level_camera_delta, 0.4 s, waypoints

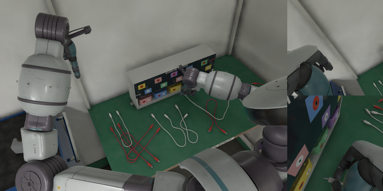R 171 1142 1059, -48 87 10, 83 41 39, 0, tips 24 44 133, 27 69 135, 9 55 88. L -327 584 743, 0 100 0, 43 0 -90, 84, tips 22 14 152, 22 -126 154, 8 -55 93. Base. Camera 1190, -6 73 68, 100 8 0

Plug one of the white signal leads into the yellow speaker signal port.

R497502504501502501501t500503499i501497499m500500500 L500500500t500500500i500496498m500501500 B500500500
